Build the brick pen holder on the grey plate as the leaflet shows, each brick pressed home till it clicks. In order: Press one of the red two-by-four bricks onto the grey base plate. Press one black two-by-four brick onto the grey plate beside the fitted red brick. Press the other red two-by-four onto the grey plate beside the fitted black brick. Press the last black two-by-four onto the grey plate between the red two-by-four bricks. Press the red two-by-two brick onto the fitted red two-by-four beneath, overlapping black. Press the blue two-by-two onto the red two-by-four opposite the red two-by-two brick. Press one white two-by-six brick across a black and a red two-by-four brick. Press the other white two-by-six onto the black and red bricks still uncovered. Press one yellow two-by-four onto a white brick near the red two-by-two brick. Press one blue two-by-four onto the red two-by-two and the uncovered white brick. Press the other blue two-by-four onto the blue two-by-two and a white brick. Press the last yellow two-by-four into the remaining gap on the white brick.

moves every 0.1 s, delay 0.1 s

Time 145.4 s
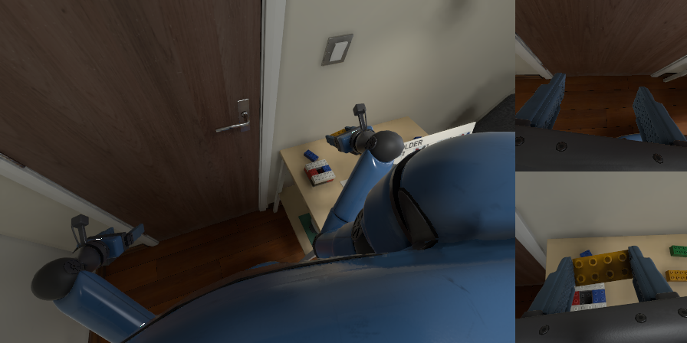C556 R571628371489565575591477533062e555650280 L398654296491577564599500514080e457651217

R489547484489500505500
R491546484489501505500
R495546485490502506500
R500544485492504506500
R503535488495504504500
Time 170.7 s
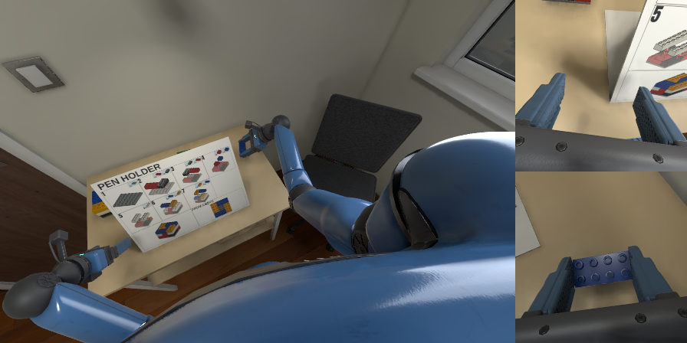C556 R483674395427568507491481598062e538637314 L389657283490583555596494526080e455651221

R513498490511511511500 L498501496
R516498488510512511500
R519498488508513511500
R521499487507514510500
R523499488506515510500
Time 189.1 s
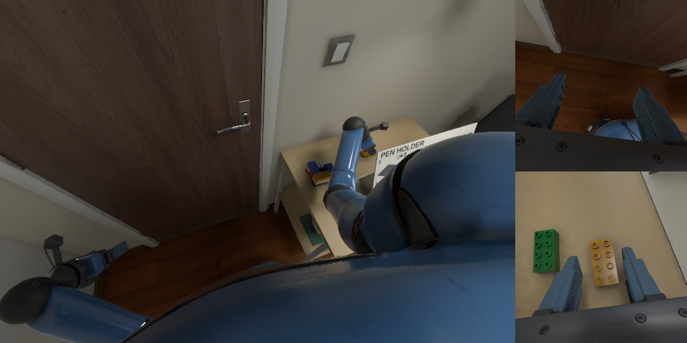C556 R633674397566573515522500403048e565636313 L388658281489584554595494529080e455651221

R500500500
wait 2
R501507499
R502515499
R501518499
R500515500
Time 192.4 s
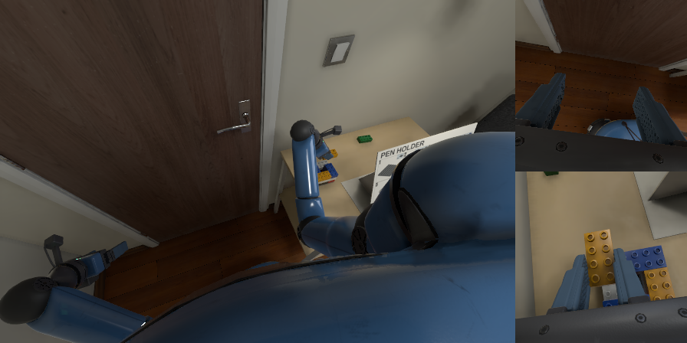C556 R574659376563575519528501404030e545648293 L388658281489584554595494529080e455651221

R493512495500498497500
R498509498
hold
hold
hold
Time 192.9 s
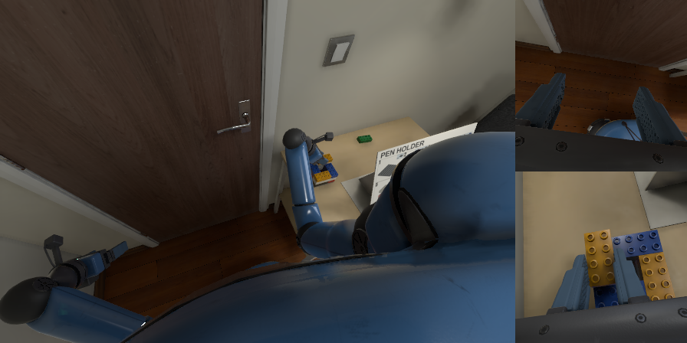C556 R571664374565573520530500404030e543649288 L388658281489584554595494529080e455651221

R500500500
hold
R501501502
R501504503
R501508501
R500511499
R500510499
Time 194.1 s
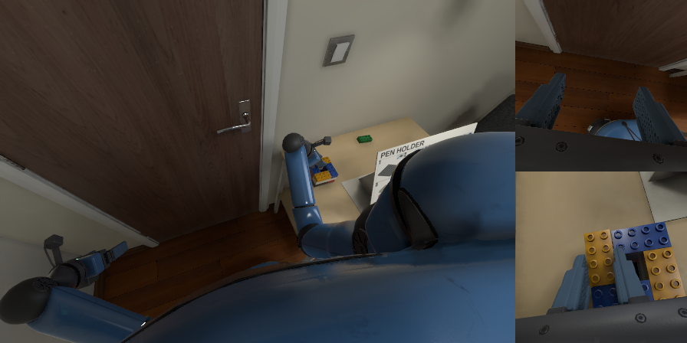C556 R571670375565573520529500404030e544649287 L388658281489584554595494529080e455651221

R500518500498500505500
R500518500
hold
R500517499497500504500
hold
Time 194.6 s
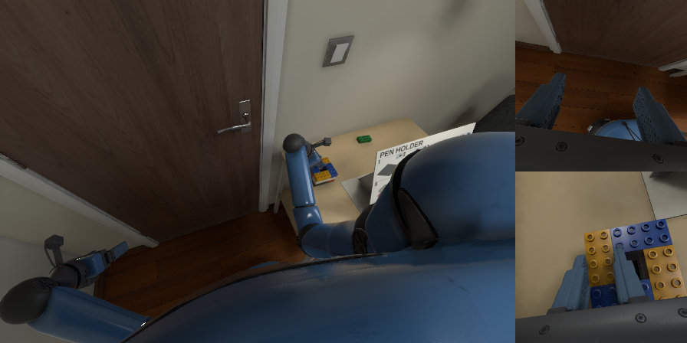C556 R571671376564574521529501404030e544649288 L388658282489584554595493529080e456651222

hold
R500509500499500502500
R500502500500500500511
R501500500
hold
hold
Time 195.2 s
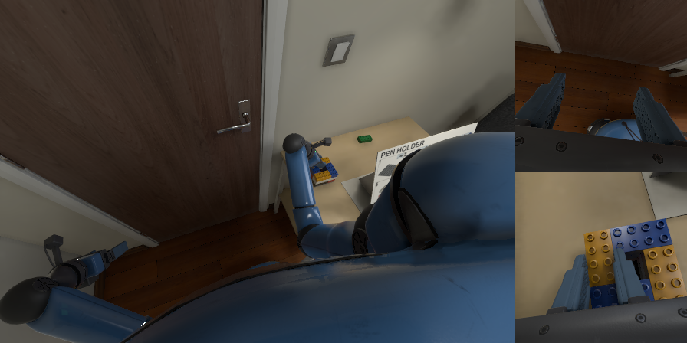C557 R571670374564574521529501404033e544649286 L388658281489584553595494529080e455651221

R500498499
R500492500500500499500
R501486501499500499500
R504486501499500499500
R507489502500500499473
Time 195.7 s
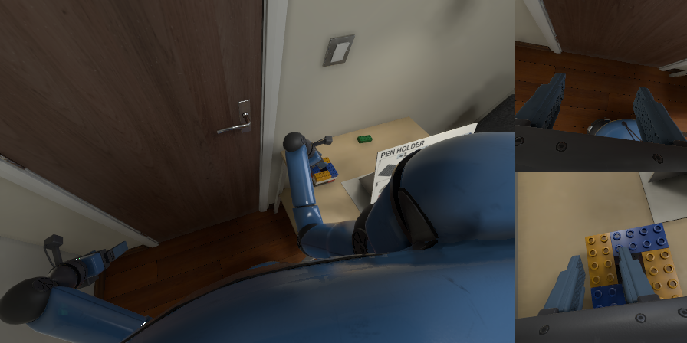C556 R571668375565574520529501404041e544649287 L388658281489584554595494529080e455651221

R508494502
R508498503
R505500502
R502501501
R500505500
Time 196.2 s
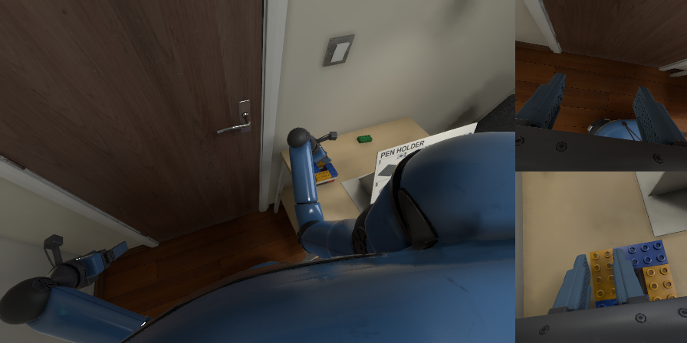C556 R575665376565573520529500404021e544649289 L388658281489584554595494529080e455651221

R500510499
R500514500500500501500
R501516500499500502500
R501517500
R501520500498500502500
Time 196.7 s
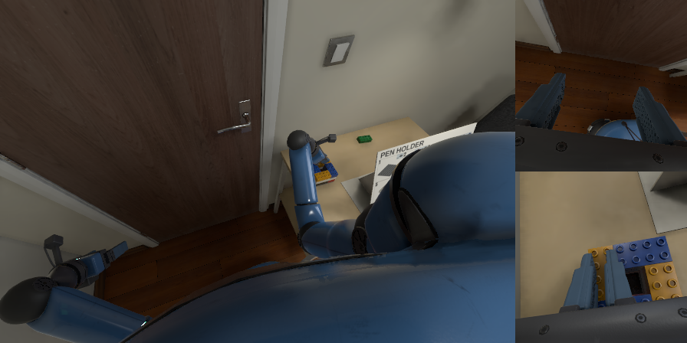C556 R575668377565573521529501404014e545649289 L388658282489584554595493529080e456651222

hold
hold
R501510500499500502500
R501499500500500501540
R499486500500500500540
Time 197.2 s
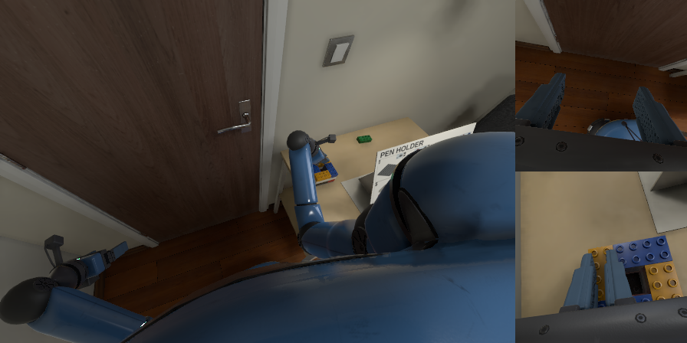C556 R575667377565573521529502404014e545649289 L388658282489584554595493529080e456651222

R497472499501500500540
R490459495500500500540
R484453493499501500540
R484460495500501500527
R488471497500500501500
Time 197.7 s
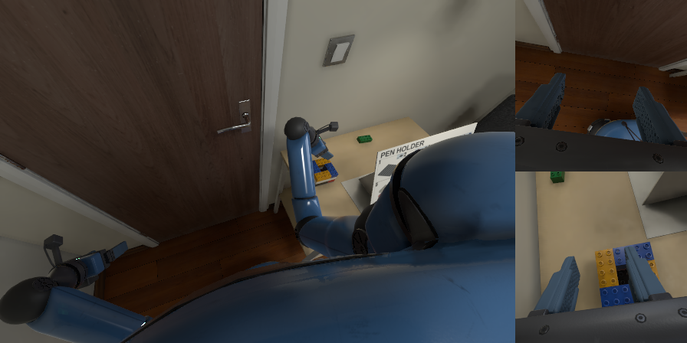C556 R570649375566572521528502404054e543647293 L388658281489584554595494529080e455651221

R493484499
hold
R500500499
hold
hold
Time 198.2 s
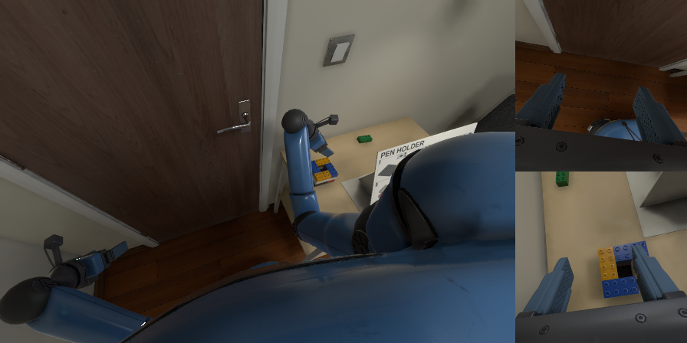C556 R567643374565573521529502404070e541646297 L388658281489584554595494529080e455651221

hold
hold
hold
hold
hold
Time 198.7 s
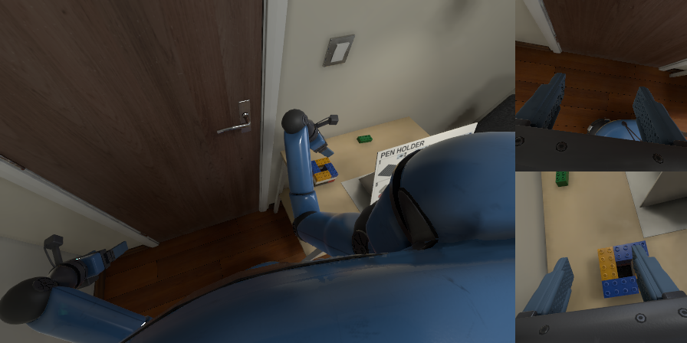C556 R567643374565573521529502404070e541646297 L388658281489584554595494529080e455651221

hold
hold
hold
hold
hold
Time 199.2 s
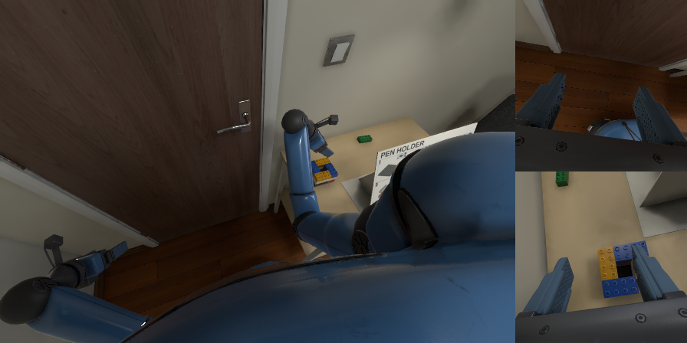C556 R567643374565573521529502404070e541646297 L388658281489584554595494529080e455651221

done
